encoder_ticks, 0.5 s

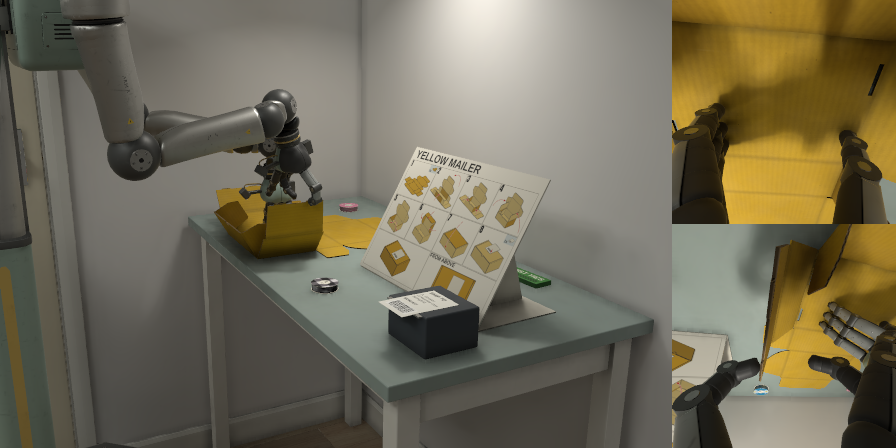R joints 4 -5 -1 102 -43 -89 -58, 526 -128 141, 29 10 -95, -20 98 4, 50, tips 0 -35 131, 23 101 131, 0 33 132, -23 103 129. L joints 20 -5 -20 63 -18 -82 -56, 539 51 17, 2 -1 -100, 7 100 -1, 126, tips 0 75 145, 23 -74 147, 0 -74 147, -23 -74 147. Torso joints 923. Base. Camera -198 -1561 526, 48 84 -27, 87 -49 0
2098,1993,2038,3204,1561,1035,1389,50,0,-35,131,23,101,131,0,33,132,-23,103,129,2276,1992,1819,2762,1843,1118,1414,126,0,75,145,23,-74,147,0,-74,147,-23,-74,147,923,0,0,2048

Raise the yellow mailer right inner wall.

2272,1964,2103,2967,1674,977,1452,51,0,-35,131,23,104,128,0,33,132,-23,103,129,2276,1996,1809,2741,1849,1136,1415,116,0,65,149,23,-61,151,0,-72,148,-23,-72,147,922,0,0,2048
